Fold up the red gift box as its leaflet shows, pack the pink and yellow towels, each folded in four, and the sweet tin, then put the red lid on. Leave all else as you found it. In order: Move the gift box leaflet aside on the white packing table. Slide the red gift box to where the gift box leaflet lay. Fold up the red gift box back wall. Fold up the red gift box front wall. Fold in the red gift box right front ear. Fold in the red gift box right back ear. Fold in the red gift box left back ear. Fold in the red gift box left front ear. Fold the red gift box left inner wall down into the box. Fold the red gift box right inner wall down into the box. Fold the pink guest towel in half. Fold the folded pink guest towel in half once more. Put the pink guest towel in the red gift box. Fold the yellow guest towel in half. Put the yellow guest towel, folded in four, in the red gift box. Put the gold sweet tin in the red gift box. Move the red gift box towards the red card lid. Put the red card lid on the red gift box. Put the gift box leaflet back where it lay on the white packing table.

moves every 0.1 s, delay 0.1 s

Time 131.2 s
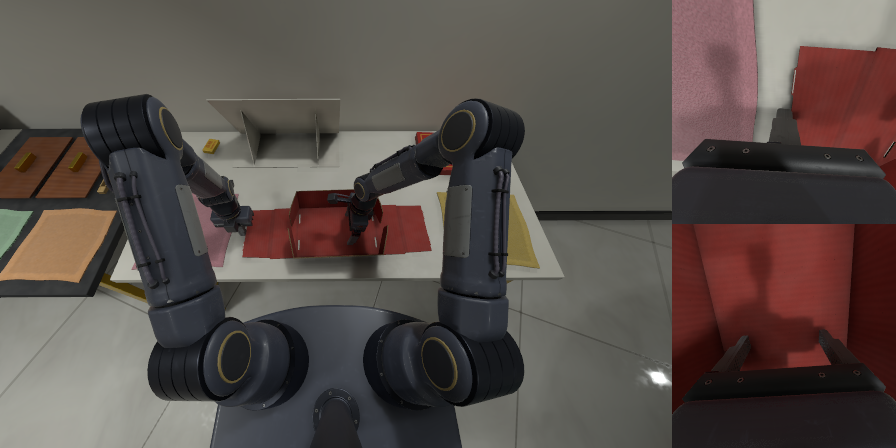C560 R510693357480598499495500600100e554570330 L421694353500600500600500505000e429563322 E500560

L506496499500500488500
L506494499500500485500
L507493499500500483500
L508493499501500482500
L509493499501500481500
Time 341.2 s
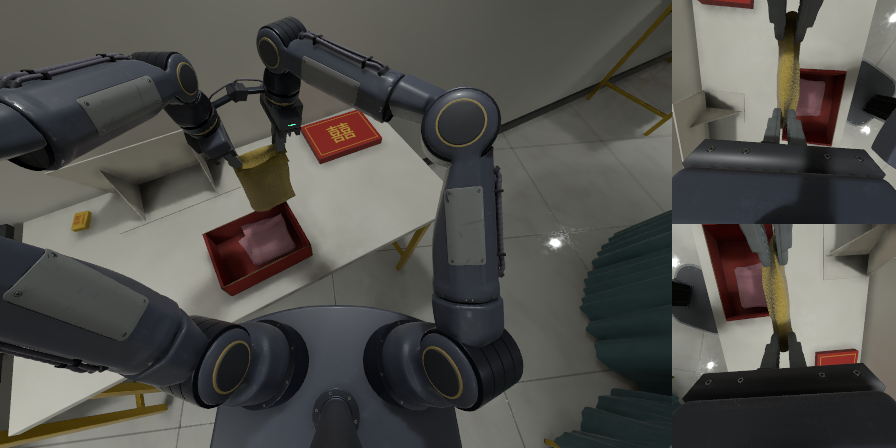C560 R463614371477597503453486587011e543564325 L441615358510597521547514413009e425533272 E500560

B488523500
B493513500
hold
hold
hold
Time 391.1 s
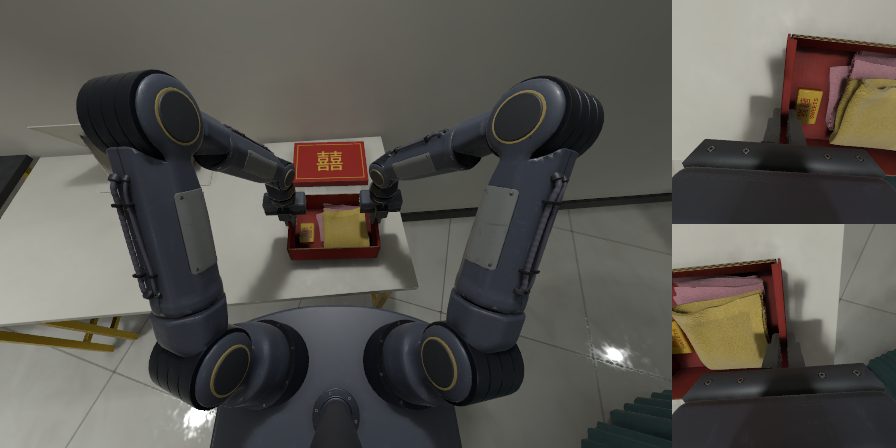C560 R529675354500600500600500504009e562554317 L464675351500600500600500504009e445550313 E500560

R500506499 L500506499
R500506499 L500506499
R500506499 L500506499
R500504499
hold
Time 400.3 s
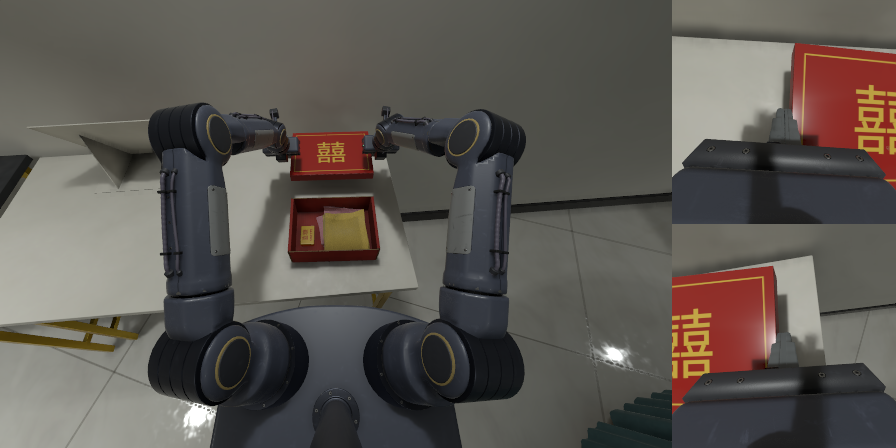C560 R531671421492586550600505507000e559576331 L457671418504586550600495501000e443570328 E500560

R498492479 L507491480
R498491479 L507491480
R498491479 L507491480
R499491479500500501500 L507491479
R498492480 L507491481
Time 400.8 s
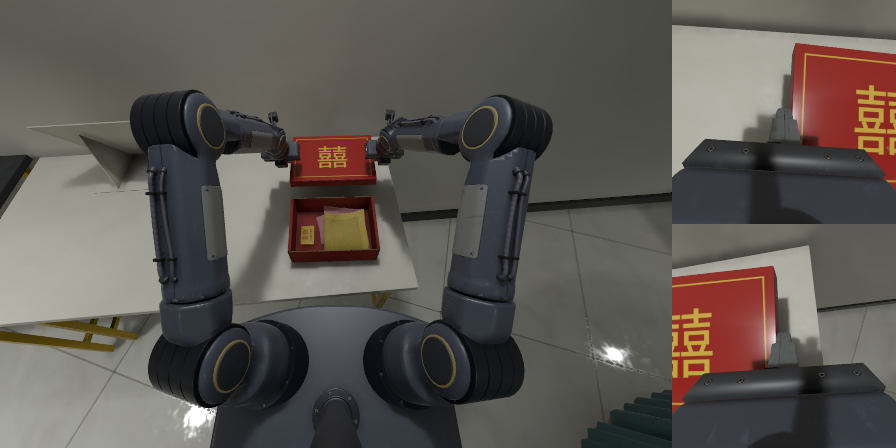C560 R533667411492586550600505507000e560566326 L458667409504586550600495501000e445562323 E500560

R497494487 L506494487
hold
hold
hold
hold
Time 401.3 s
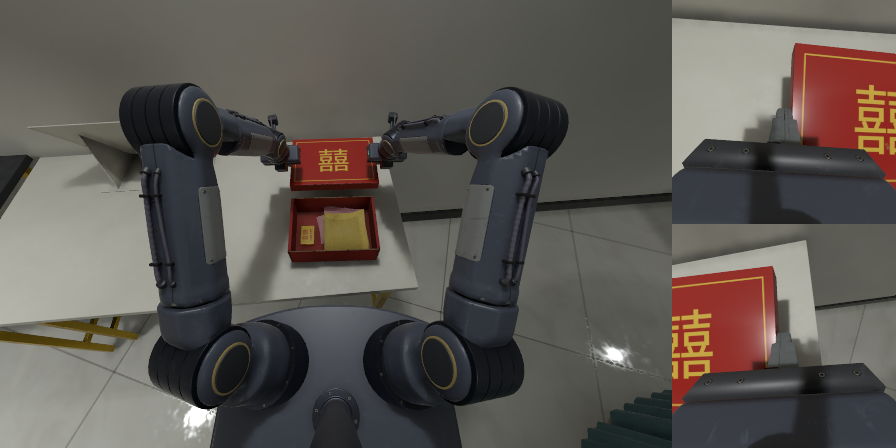C560 R534665407492586550600505506000e560562323 L459665404504587550600495501000e446558320 E500560

L504498499
hold
B499500500
B498500500
B497500500
B496500500
B496500500
B495500500
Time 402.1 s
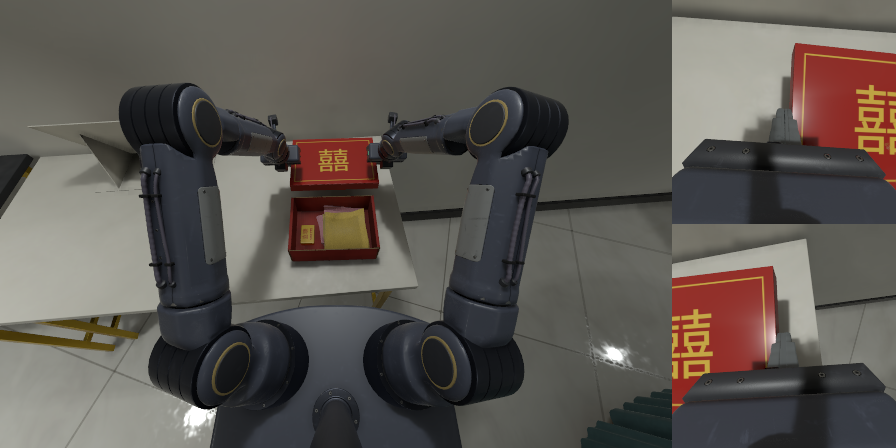C560 R534665407492587550600505506000e560562323 L459665404504587550600495501000e446558320 E500560

B495500500
B494500500
B493500500
B492500500
B492500500
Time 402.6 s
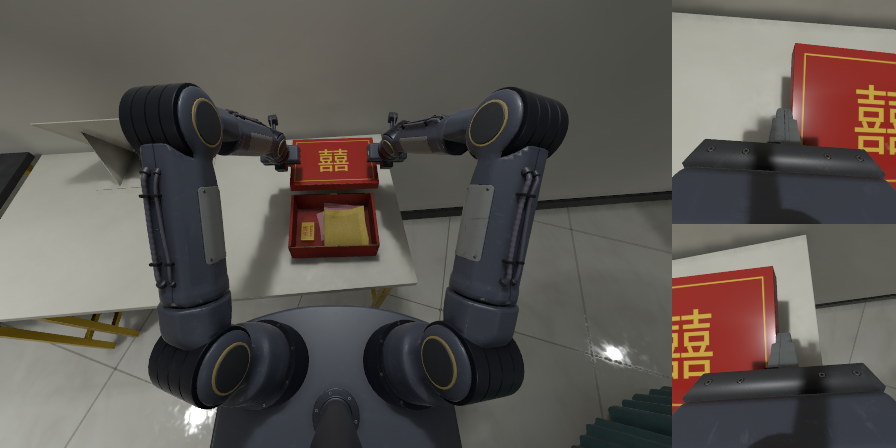C560 R534665407492587549600505506000e560562323 L459665403504587550600495501000e446558320 E500560

B491500500
B491500500
B490500500
B490500500
B490500500
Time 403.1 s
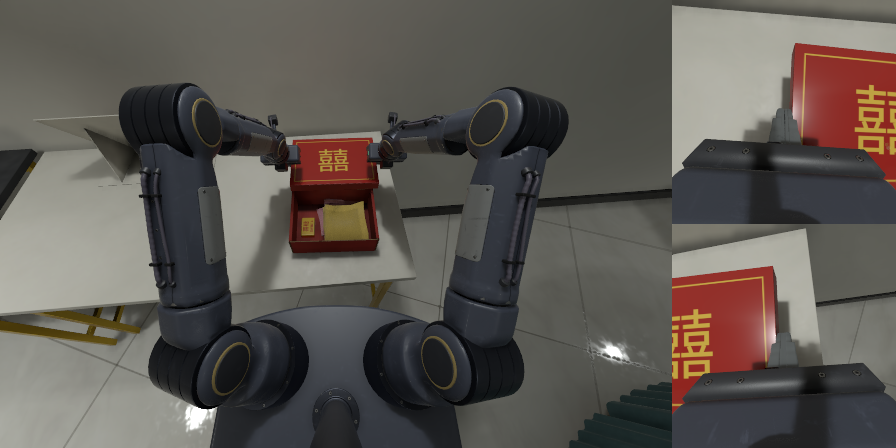C560 R534665407492587550600505506000e560562323 L459665404504587550600495501000e446558320 E500560

B490500500
B489500500
B488500500
B488500500
B489500500
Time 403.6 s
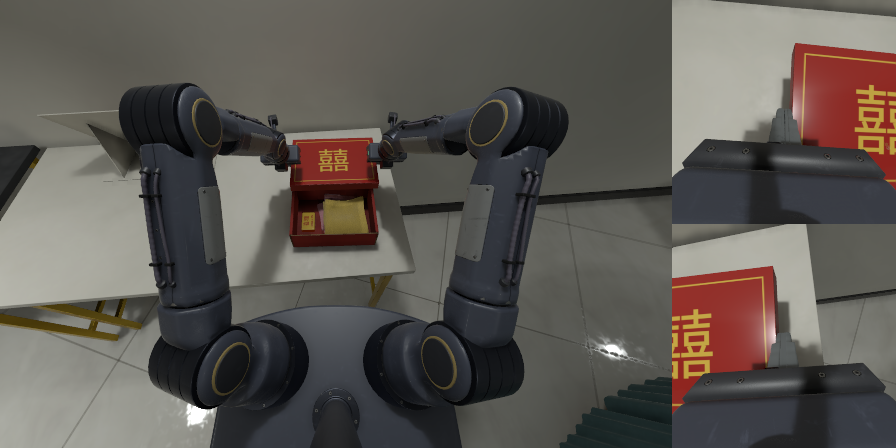C560 R534665407492587550600505506000e560562323 L459665403504587550600495501000e446558320 E500560

B489500500
B488500500
B488500500
B488500500
B489500500
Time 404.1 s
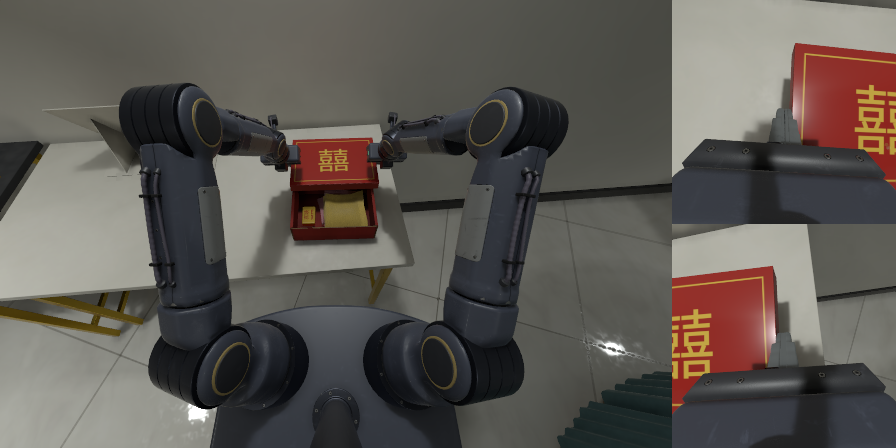C560 R534665407492587550600505506000e560562323 L459665404504587550600495501000e446558320 E500560

B489500500
B489500500
B489500500
B490500500
B491500500
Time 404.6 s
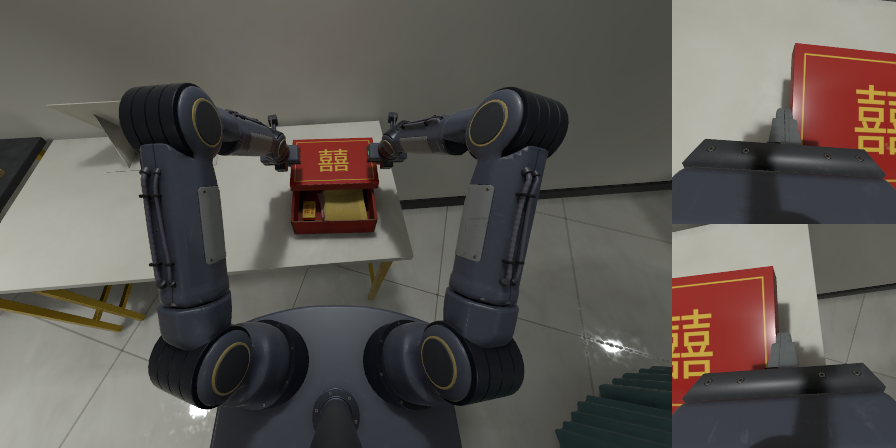C560 R534665407492587550600505506000e560562323 L459665404504587550600495501000e446558320 E500560

B491500500
B491500500
B491500500
B492500500
B493500500
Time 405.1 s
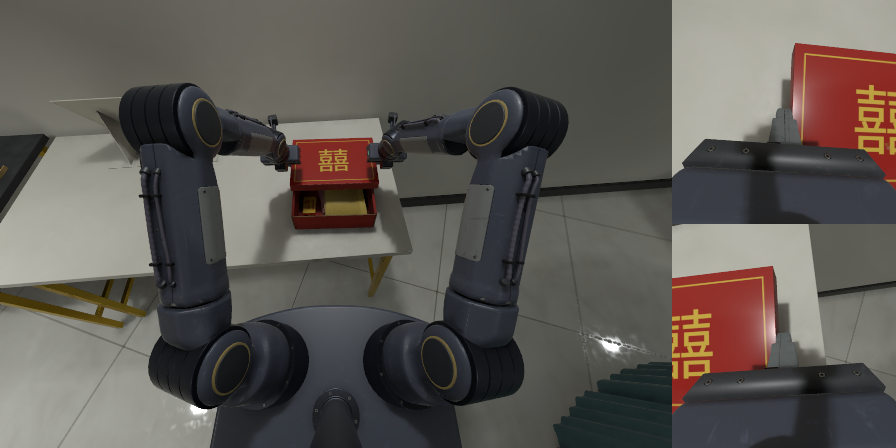C560 R534665407492587550600505506000e560562323 L459665404504587550600495501000e446558320 E500560

B493500500
B494500500
B495500500
B496500500
B496500500
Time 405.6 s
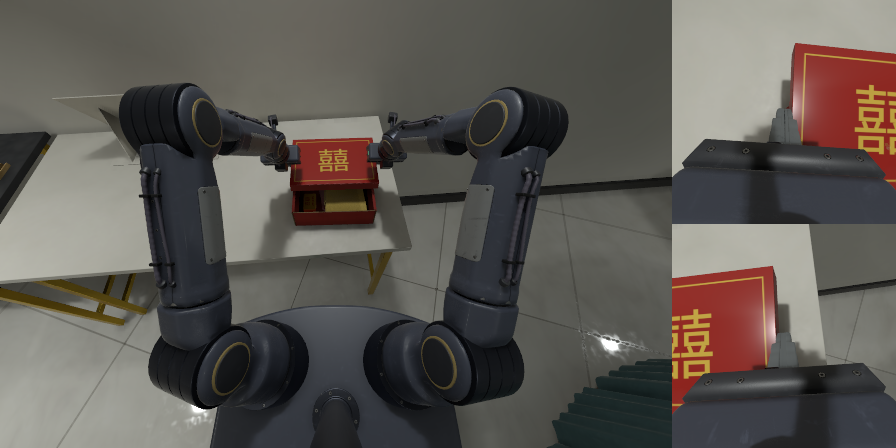C560 R534665407492586550600505506000e560562323 L459665404504587550600495501000e446558320 E500560

B497500500
B498500500
B498500500
hold
B492500500
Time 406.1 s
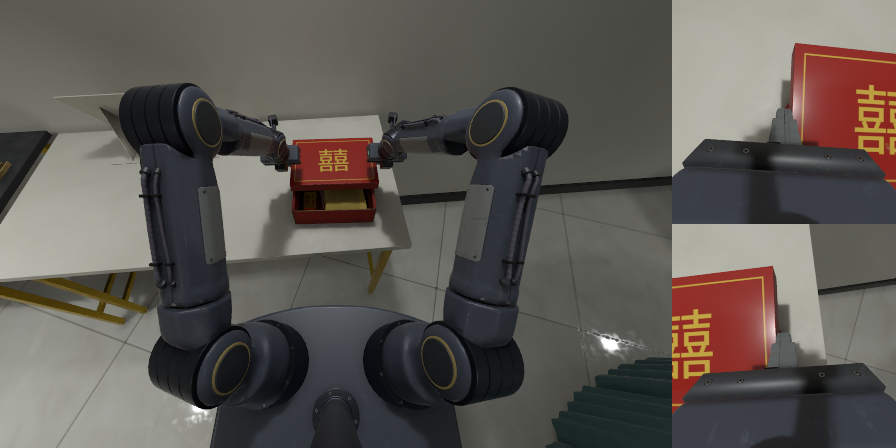C560 R534665407492587550600505506000e560562323 L459665404504587550600495501000e446558320 E500560

B479500500
B464500500
B457500500
B462500500
B476500500
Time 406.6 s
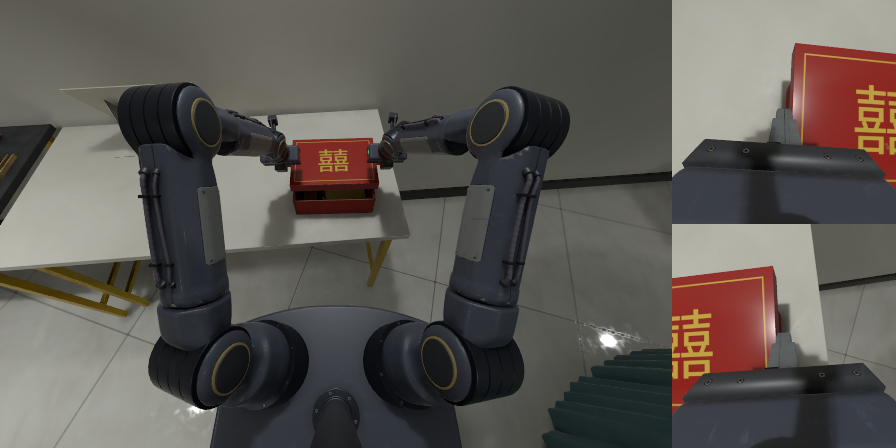C560 R534665406492586550600505506000e559561323 L459665403504586550600495501000e446557320 E500560

hold
hold
hold
hold
hold
